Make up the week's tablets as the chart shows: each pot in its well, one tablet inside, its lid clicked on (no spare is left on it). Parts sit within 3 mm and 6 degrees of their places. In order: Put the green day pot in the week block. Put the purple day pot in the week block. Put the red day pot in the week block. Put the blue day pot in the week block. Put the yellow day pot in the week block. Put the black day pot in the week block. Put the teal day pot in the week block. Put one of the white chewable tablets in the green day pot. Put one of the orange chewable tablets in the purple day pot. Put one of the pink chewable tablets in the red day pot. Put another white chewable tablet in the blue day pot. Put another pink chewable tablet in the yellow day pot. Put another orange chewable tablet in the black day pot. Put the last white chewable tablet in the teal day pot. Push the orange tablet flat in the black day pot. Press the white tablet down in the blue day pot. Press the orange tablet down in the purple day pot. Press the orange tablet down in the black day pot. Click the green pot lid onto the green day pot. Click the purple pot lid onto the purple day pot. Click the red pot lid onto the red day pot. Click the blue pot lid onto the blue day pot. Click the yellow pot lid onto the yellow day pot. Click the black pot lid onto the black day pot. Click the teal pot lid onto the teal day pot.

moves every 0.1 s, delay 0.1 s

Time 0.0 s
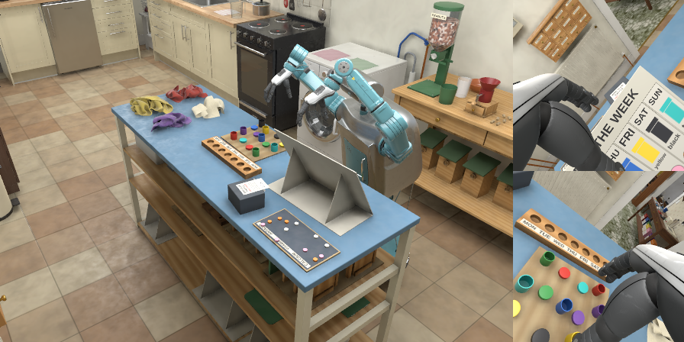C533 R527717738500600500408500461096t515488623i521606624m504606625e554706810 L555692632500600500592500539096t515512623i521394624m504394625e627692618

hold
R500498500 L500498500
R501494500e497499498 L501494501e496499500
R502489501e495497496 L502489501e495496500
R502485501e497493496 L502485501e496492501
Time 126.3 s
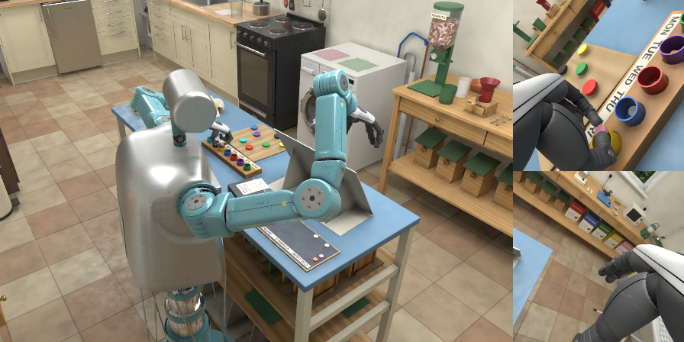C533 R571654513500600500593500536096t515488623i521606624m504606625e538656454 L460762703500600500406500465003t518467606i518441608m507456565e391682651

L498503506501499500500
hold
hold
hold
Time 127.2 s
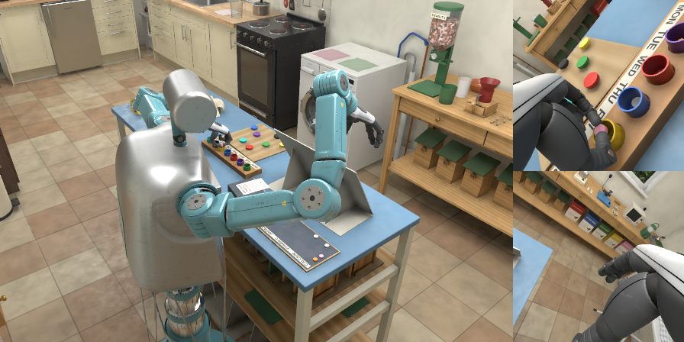C533 R571654513500600500593500536096t515488623i521606624m504606625e538656454 L460764705500600500407500464004t518467607i518441608m507456565e394682652

Lt500503500i500497500
Lt500505500i499494500m500500502
Lt500503500i499494500m500501505
Lm500500506
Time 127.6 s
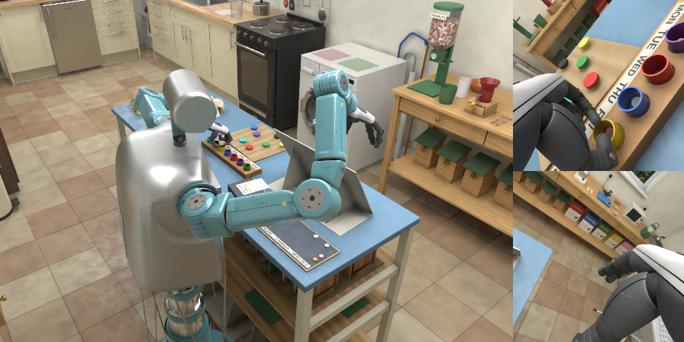C533 R571654513500600500593500536096t515488623i521606624m504606625e538656454 L460764705500600500407500464008t518470607i518438608m507456565e394682652

Lm500500506
Lm499500505
hold
hold
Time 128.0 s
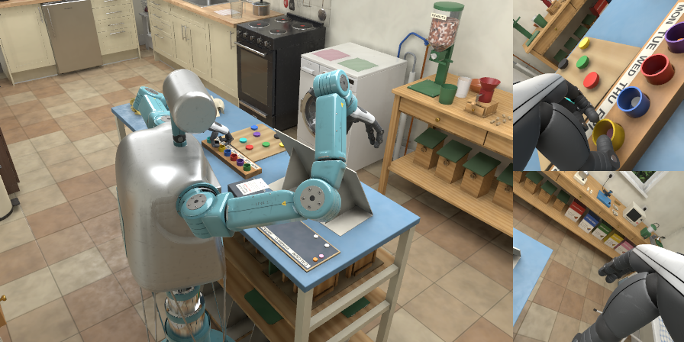C533 R571654513500600500593500536096t515488623i521606624m504606625e538656454 L460764705500600500407500464012t518472607i517434608m507456572e394682652

L501491497500501500500m500500501
L502482493
L507474481500503500500e483497492
L512470468500505500500
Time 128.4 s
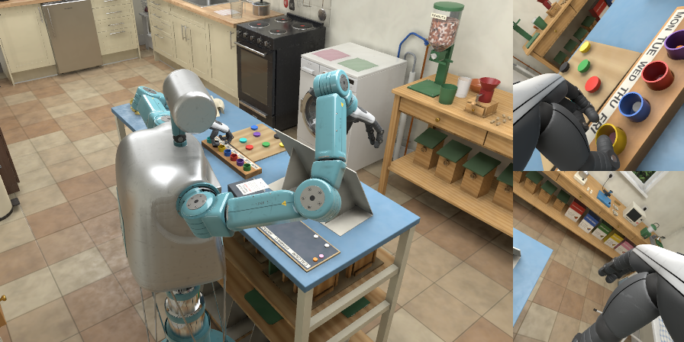C533 R571654513500600500593500536096t515488623i521606624m504606625e538656454 L460761703500600500407500464012t518472607i517434608m506457574e392682651

L516472459500507500500
L517478454500507500500
L519482452499507500500
L520485452499507500500
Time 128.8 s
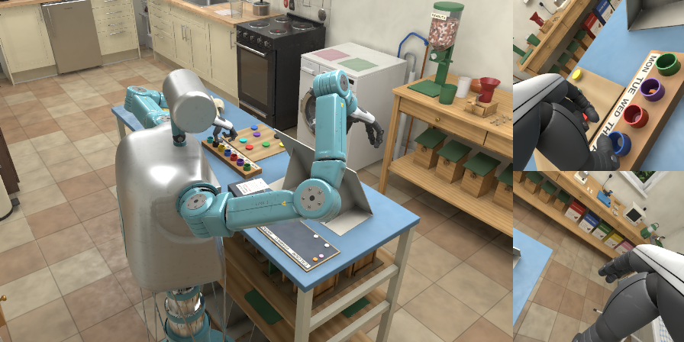C533 R571654513500600500593500536096t515488623i521606624m504606625e538656454 L466749687500600501404500473012t518472607i517434608m506457574e385679647

L521486451499506500500
L522487451499505500500
L523489451500504499500e506503504
L524492451500504500500e513506508
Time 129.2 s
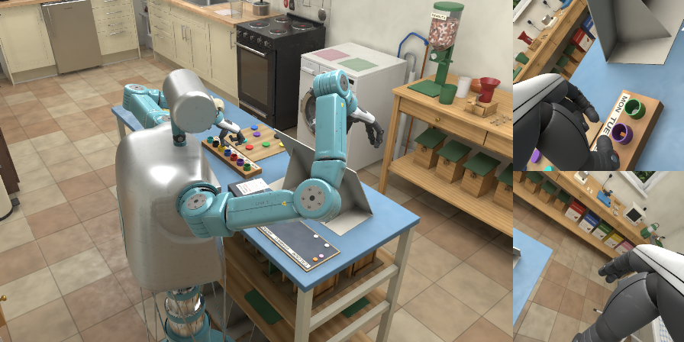C533 R571654513500600500593500536096t515488623i521606624m504606625e538656454 L476743666499600500402500481012t518472607i517434608m506457574e384677647

L525493452499503500500e519506511
L526496452499503500500
L527499452
L527501452499502500500
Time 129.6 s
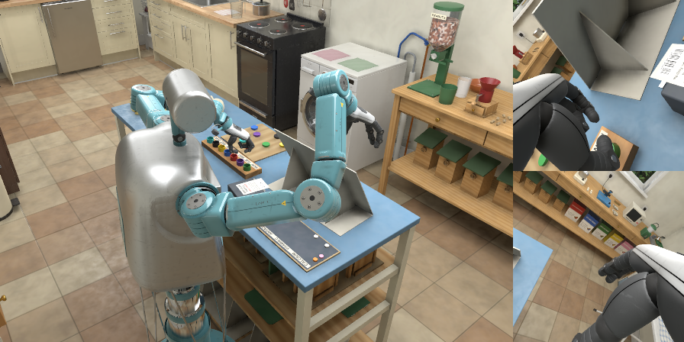C533 R571654513500600500593500536096t515488623i521606624m504606625e538656454 L486740646500600500401500486012t518472607i517434608m506457574e392679652

L527503452499502500500
L527505452500503500500
L527508453500503499500
L527510453500503499500
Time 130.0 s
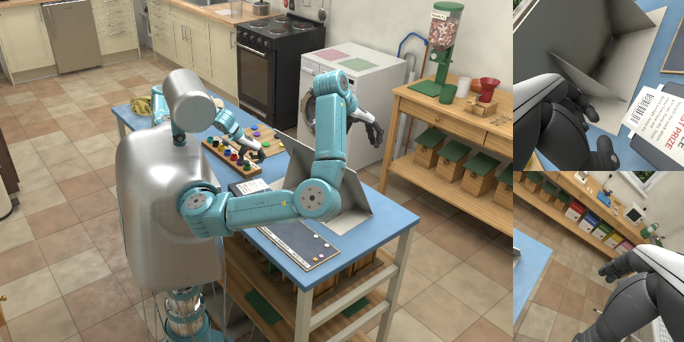C533 R571653513500600500593500536096t515488623i521606624m504606625e538656454 L498741625499600500401499490012t518472607i517434608m506457574e411683658

L526512454500504500500e560513500
L526513454500504500500
L526515454500505500500
L526517454499506500500
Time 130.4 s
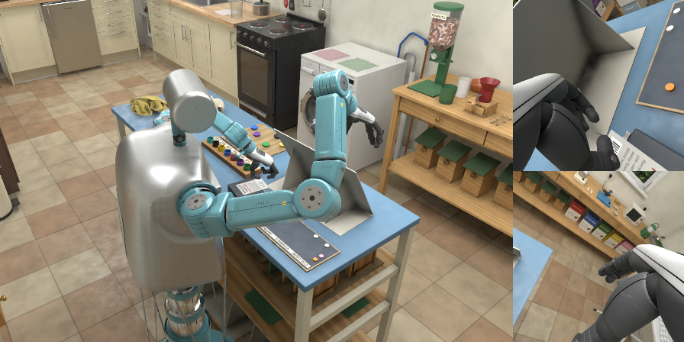C533 R571654513500600500593500536096t515488623i521606624m504606625e538656454 L510746606500600500400500495012t518472607i517434608m506457574e436689659

L524522457499506500500
L522528461500506499500
L517536468500505499500e530523479
L512539477e520522482
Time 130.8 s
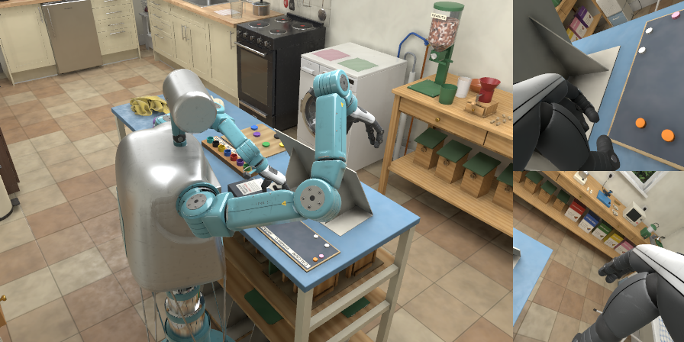C533 R571654513500600500593500536096t515488623i521606624m504606625e538656454 L521756587500600500400500503012t518472607i517434608m506457574e458699650

L507533487500502500500
L502524496
L500512500
hold
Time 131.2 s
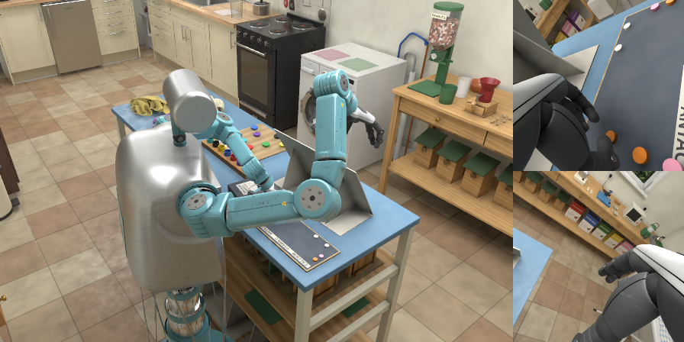C533 R571654513500600500593500536096t515488623i521606624m504606625e538656454 L524770580499600500400499507012t518472607i517434608m506457574e464706645

L500501500
hold
hold
L500503500
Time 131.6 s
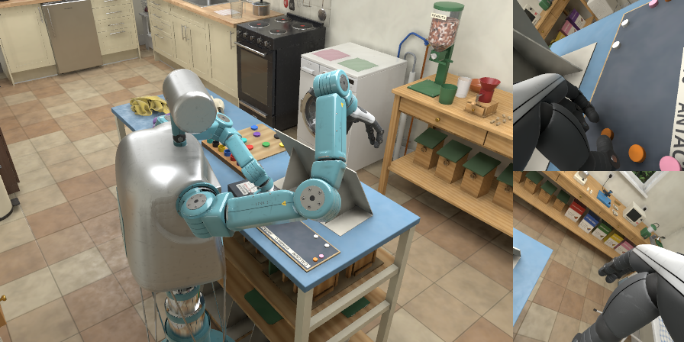C533 R571654513500600500593500536096t515488623i521606624m504606625e538656454 L524771581500600500400500507012t518472607i517434608m506457574e463707644

L500506500
L500508500
L500507500500500499500t500497500i501503500
L500505501t500495500i501506500
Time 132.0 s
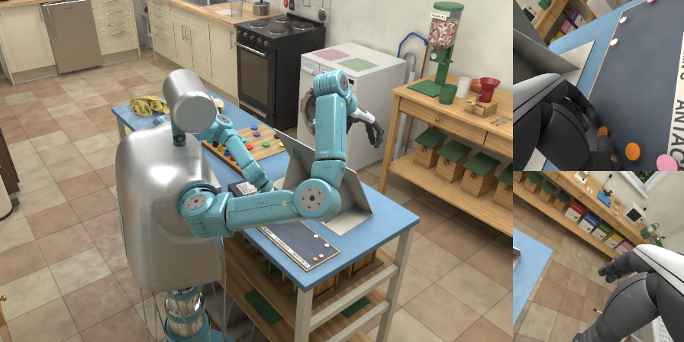C533 R571654513500600500593500536096t515488623i521606624m504606625e538656454 L524773581499600500400499507012t518472607i517434608m506457574e463708644

hold
L500501500i500506500
Li500506500
Lt500501500i500501499
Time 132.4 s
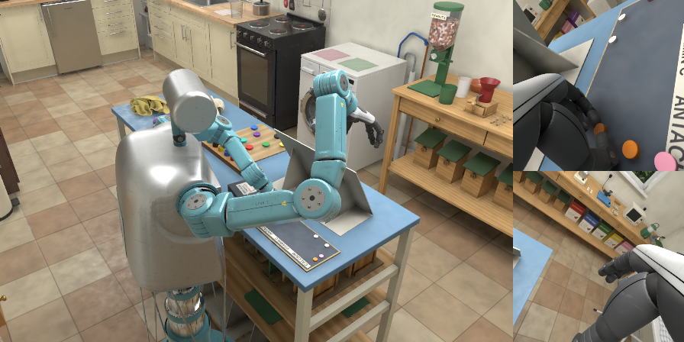C533 R571654513500600500593500536096t515488623i521606624m504606625e538656454 L524774581500600500400500507004t518467607i518440609m506457574e463709644

Lt500501499i500502498m500500499
Lt500499498i500503497m500500497
hold
L500499500t500496499i500503499m500500497
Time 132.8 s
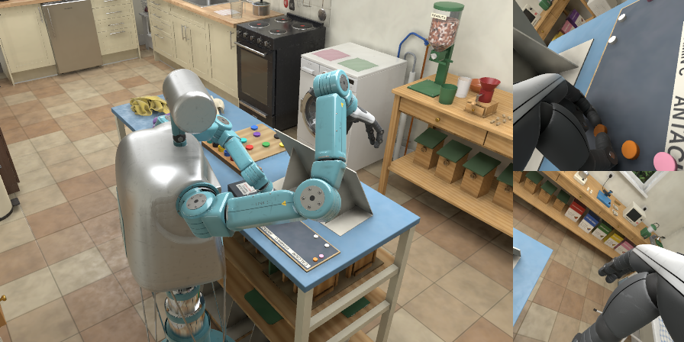C533 R571654513500600500593500536096t515488623i521606624m504606625e538656454 L524774581500600500400500507004t518468606i518441607m506456572e463709644

L500495500t500497499m500500497
L500489501m500500497
L499479503m500500497
L497469506500499501500i501504498m500500497e498481509
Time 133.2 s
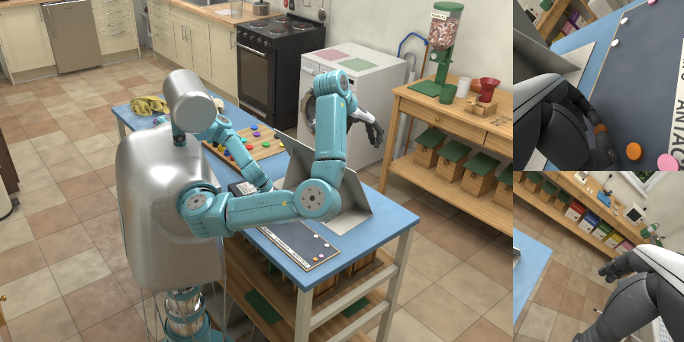C533 R571654513500600500593500536096t515488623i521606624m504606625e538656454 L524771581500600500400500507003t518467606i518441608m506456569e463708644

L494462514500497501500e492475514
L490460522500496500500m500499497e483474518
L485466531500495500500e471476522
L481474538500494500500e462479521
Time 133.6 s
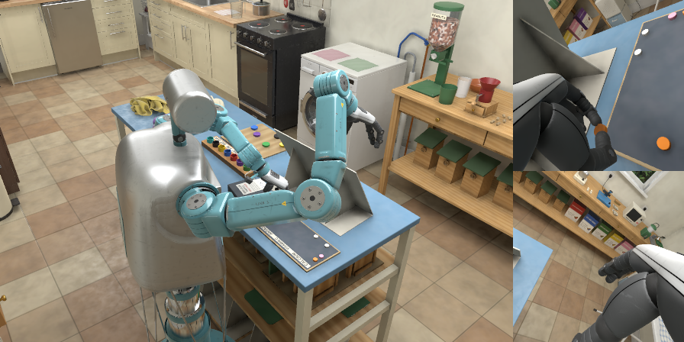C533 R571654513500600500593500536096t515488623i521606624m504606625e538656454 L521755588500600500400500503003t518467606i518441608m506456565e459699650

L479481543500493501500e455482519
L477485544500493501500e451483516
L476488545500494500500
L476489545500494500500
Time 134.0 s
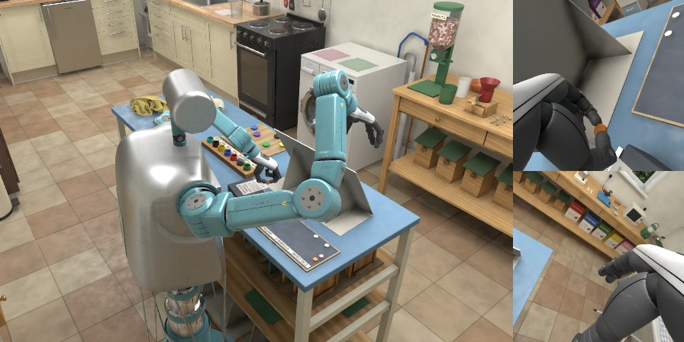C533 R571654513500600500593500536096t515488623i521606624m504606625e538656454 L511747606500600500400500493004t518467606i518441608m506455564e440691658

L476490544500494500500
L476492542500494501500
L476493541500495501500
L476494540500495500500
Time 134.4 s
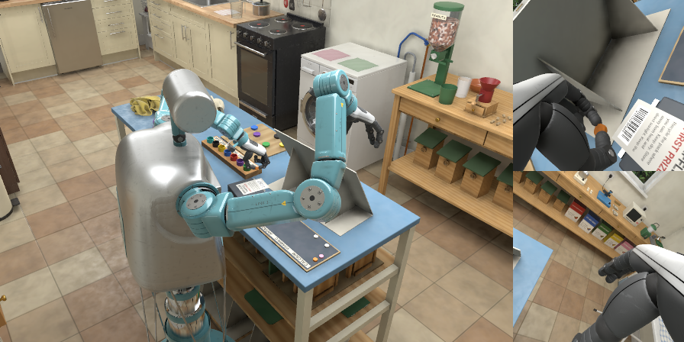C533 R571654513500600500593500536096t515488623i521606624m504606625e538656454 L501743625500600499401500484004t518467606i518441608m506455564e417685659

L476496539500495500500
L477497538501496500500
L477498537501496501500
L477499536500496501500
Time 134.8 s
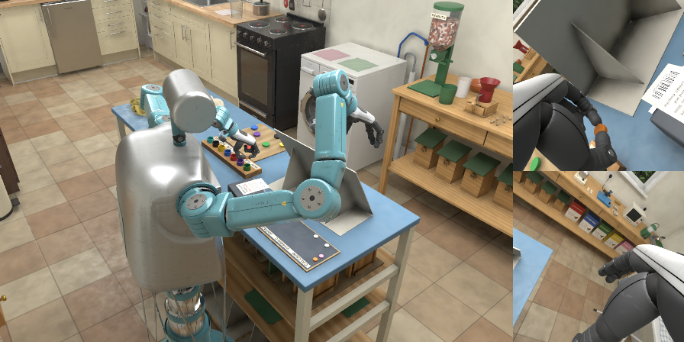C533 R571654513500600500593500536096t515488623i521606624m504606625e538656454 L490741641500600500402500478004t518467606i518441608m506455564e398680655

L477500536500496500500e474496487
L477502537500495500500e476499487
L477503538500495500500e480497488
L477504539500495500500
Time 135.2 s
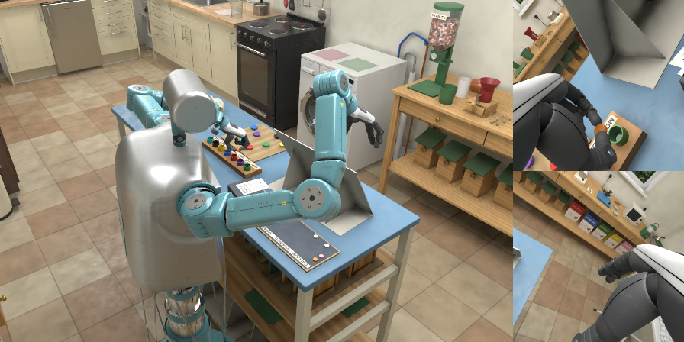C533 R570654513500600500593500536096t515488623i521606624m504606625e538656454 L480742657500600500404500471004t518467606i518441608m506455564e387678649

L477505541501495500500
L476507543501494500500
L477509545500493500500
L478510546500492500500e498502499
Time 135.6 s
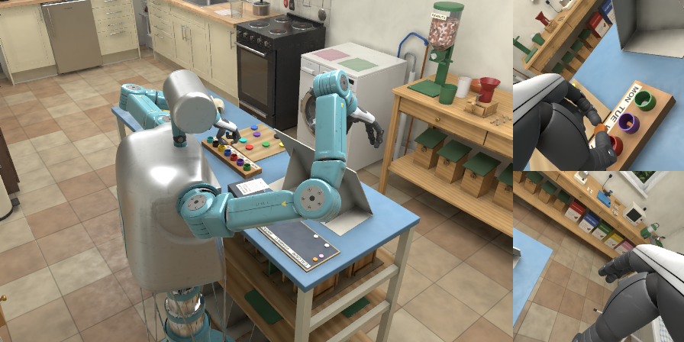C533 R570653513500600500593500536096t515488623i521606624m504606625e538656454 L470744674500600500407500464004t518467606i518441608m506455564e381676645

L479511546500492501500e500505501
L479511546500492501500
L481512544501492500500
L483513540501492500500
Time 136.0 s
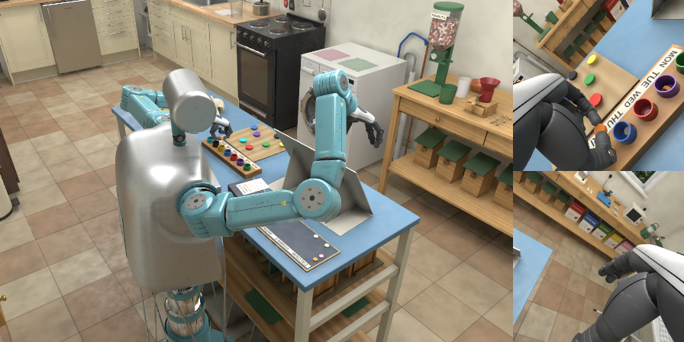C533 R570653513500600500593500536096t515488623i521606624m504606625e538656454 L460749694500600499412499453004t518467606i518441608m506455564e382677646

L485515537501493500500
L487516534501494500500
L489519530501494500500
L491521524500495500500
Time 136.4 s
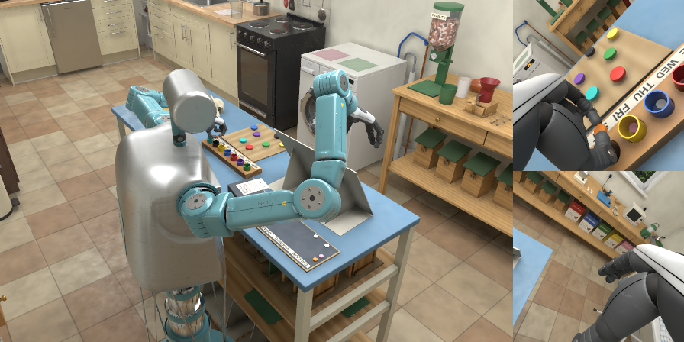C533 R571654513500600500593500536096t515488623i521606624m504606625e538656454 L454755709500600500417500444004t518467606i518441608m506455564e387680649

L494520516500497500500
L497517508501498500500
L498510503
hold
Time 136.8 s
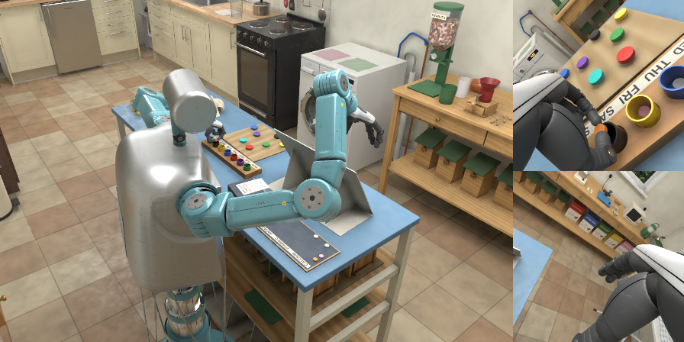C533 R571654513500600500593500536096t515488623i521606624m504606625e538656454 L452763715500600500419500441004t518467606i518441608m506455564e393682652

L500500500
hold
hold
L500502500
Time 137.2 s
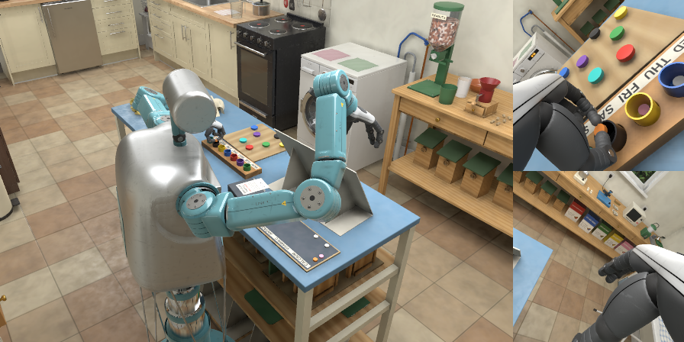C533 R571654513500600500593500536096t515488623i521606624m504606625e538656454 L452764715500600500419500441004t518467606i518441608m506455564e393682652

L500503499t500499499i500503498
L500503499i500501500
Lt500501500i500499500
Lt500502500
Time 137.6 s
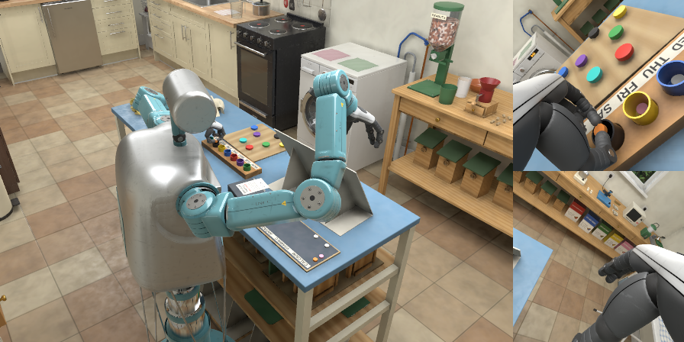C533 R571654513500600500593500536096t515488623i521606624m504606625e538656454 L452765715500600500419500441004t518467606i518441608m506455564e393682652

Lt500503501i500498500
Lt500505501i500494500m500500502
Lt499503500i499494500m500501505
Lm500501507
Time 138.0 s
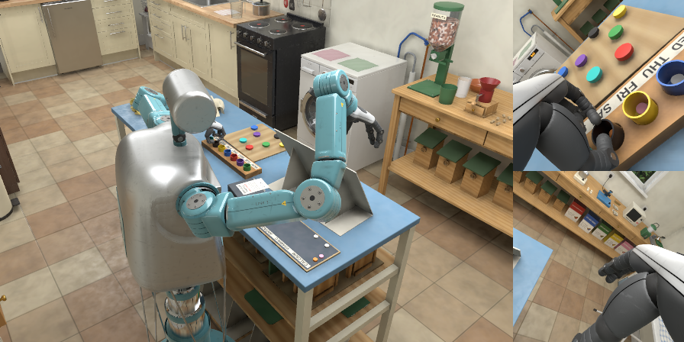C533 R571654513500600500593500536096t515488623i521606624m504606625e538656454 L452765715500600500419500441010t518471607i518437608m506456565e393682652

Lm500500506
Lm500500505
hold
hold
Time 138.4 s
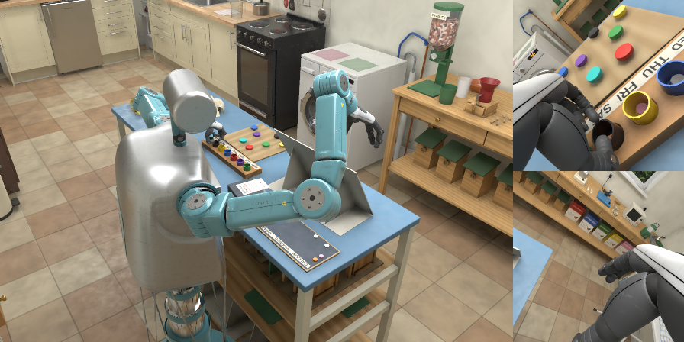C533 R571654513500600500593500536096t515488623i521606624m504606625e538656454 L452765715500600500419500441012t517472606i517434608m506456573e393682652

hold
hold
L500499499
L504497492499501500500
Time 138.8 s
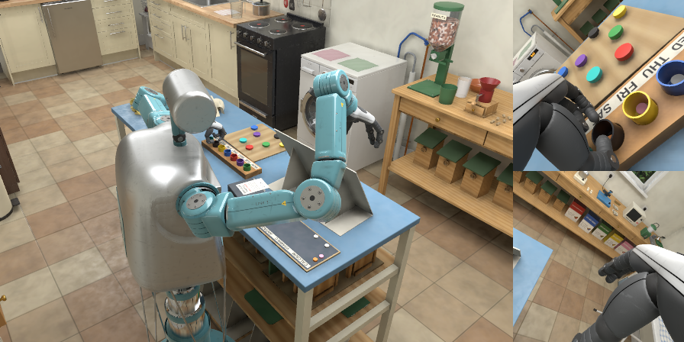C533 R571654513500600500593500536096t515488623i521606624m504606625e538656454 L452765715500600500419500441011t517472606i517434608m506457574e393682652

L508494482499503500500
L514490469500505500500
L519487459500506500500
L522485454500506500500e486493492
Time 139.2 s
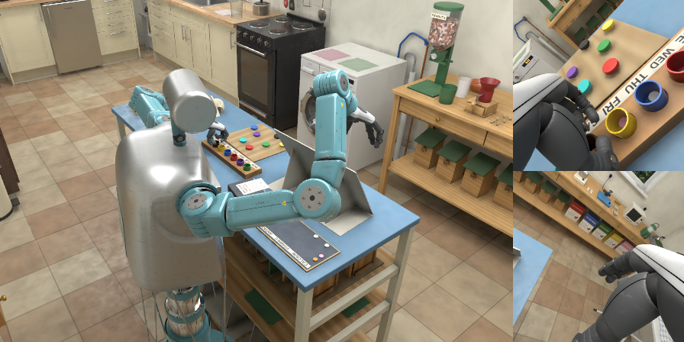C533 R571654513500600500593500536096t515488623i521606624m504606625e538656454 L456761705500600500417500445011t517472606i517434608m506457574e390680651

L522484452500506500500e487494492
L523484451500506500500e492496495
L523486451499506500500e495497497
L524487451499506500500e498499499
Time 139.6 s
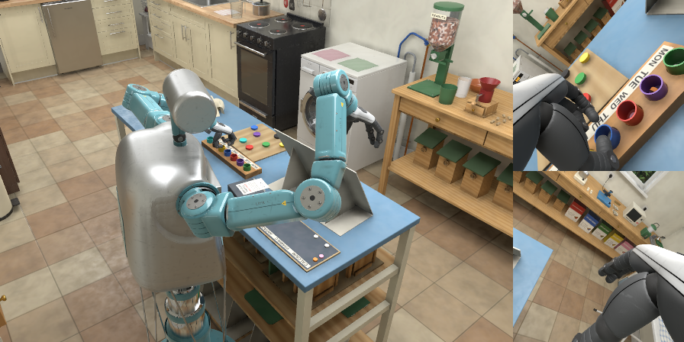C533 R571653513500600500593500536096t515488623i521606624m504606625e538656454 L466755685500600500412500453011t517472606i517434608m506457574e385677647

L524488451499505500500e502504501
L525489451499505500500
L526490451499505500500
L526492451500504500500
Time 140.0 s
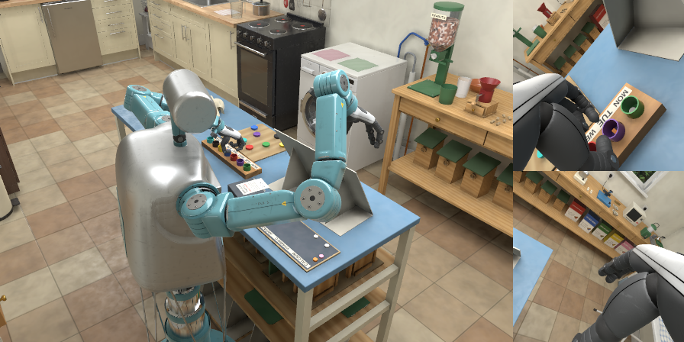C533 R571654513500600500593500536096t515488623i521606624m504606625e538656454 L477750664500600500409500460011t517472606i517434608m506457574e385678648

L527493451500504500500
L528494452499503500500
L528495452499503500500
L528497452500503500500
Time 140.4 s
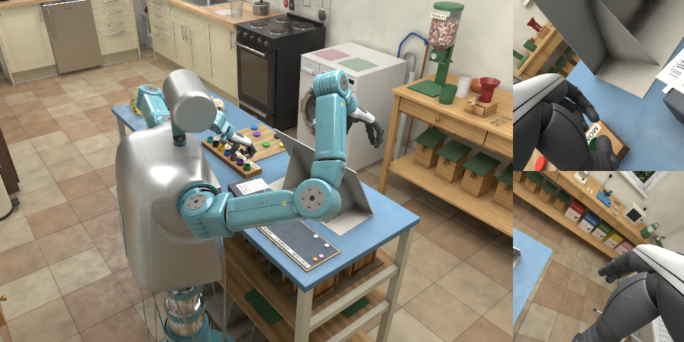C533 R571654513500600500593500536096t515488623i521606624m504606625e538656454 L489747643500600500407500464011t517472606i517434608m506457574e395681653

L529499452500503500500
L530501453500503500500e558510510
L531502454e564509505
L531504454500502500500
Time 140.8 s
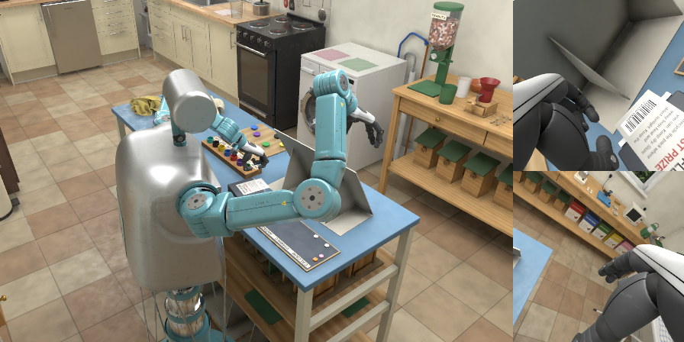C533 R571653513500600500593500536096t515488623i521606624m504606625e538656454 L502746623500600500405500468011t517472606i517434608m506457574e417685659

L532506454500503500500
L532507455500503500500
L532508456500503499500e560512481
L533510456499503499500e556511476
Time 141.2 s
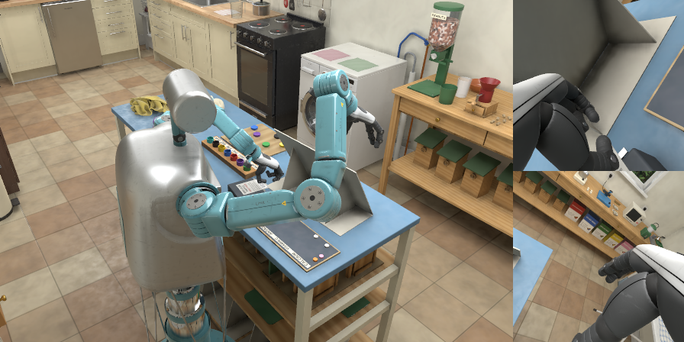C533 R571654513500600500593500536096t515488623i521606624m504606625e538656454 L515749604499600500404499471011t517472606i517434608m506457574e445691657

L534511456499504500500e552511472
L534512457500504500500e547512469
L533513458500504499500e542512467
L534514458500505499500
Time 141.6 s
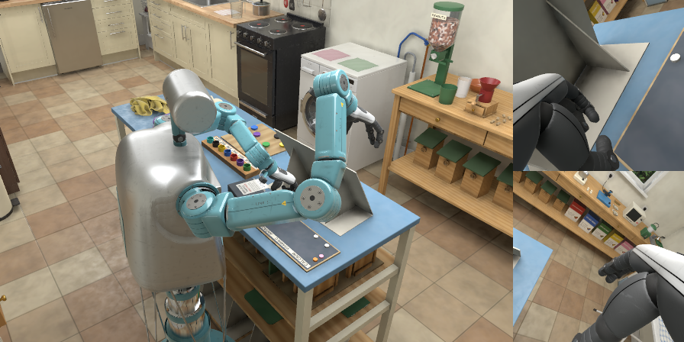C533 R571653513500600500593500536096t515488623i521606624m504606625e538656454 L530754585499600500403499477011t517472606i517434608m506457574e468695645

L534515459500505499500
L534515459500505499500
L534516460499505500500e527509460
L533519463499505500500e522509461
